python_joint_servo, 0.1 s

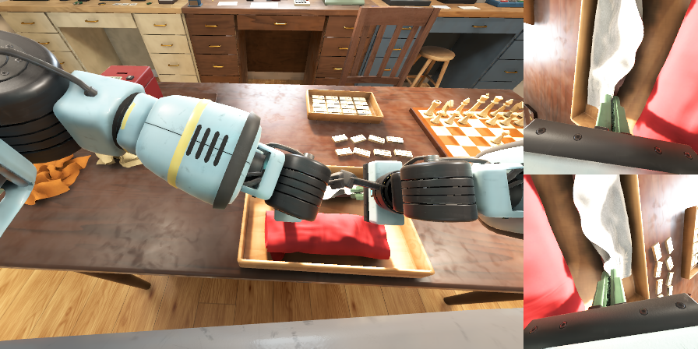R joints 130 60 -108 141 49 -79 3, 458 -239 38, 53 -3 -85, 85 -8 53, 2. L joints 134 1 -108 109 62 -79 18, 473 -68 37, 52 -5 -85, -85 9 -53, 2. Torso joints 291. Base. Head -3 52. Camera 224 -4 425, 61 -3 -79, -5 -100 0
right.servo_j([2.262, 1.045, -1.881, 2.461, 0.853, -1.374, 0.052])
right.gripper.move(0.002)
left.servo_j([2.345, 0.020, -1.879, 1.901, 1.089, -1.371, 0.322])
left.gripper.move(0.002)
torso.move(0.291)
base.move(0.000, 0.000, 0.000)
head.move(-0.052, 0.908)

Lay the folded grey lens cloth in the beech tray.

right.servo_j([2.258, 1.040, -1.879, 2.442, 0.909, -1.365, 0.030])
right.gripper.move(0.001)
left.servo_j([2.329, 0.029, -1.869, 1.889, 1.127, -1.358, 0.292])
left.gripper.move(0.001)
